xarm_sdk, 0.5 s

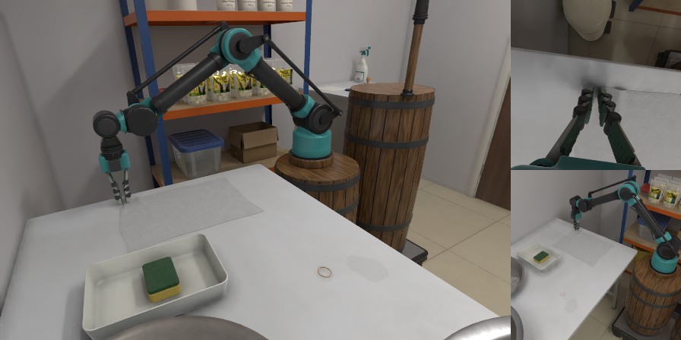R 991 -60 20, 0 0 -100, -100 9 0, 10. Camera 1024 942 498, -44 -81 -40, -87 49 -3
arm.set_servo_cartesian([990.9, -60.3, 20.1, -179.9, 0.1, -95.0])
arm.set_gripper_position(74)

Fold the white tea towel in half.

arm.set_servo_cartesian([987.4, -59.4, 16.0, -180.1, 0.1, -94.9])
arm.set_gripper_position(38)
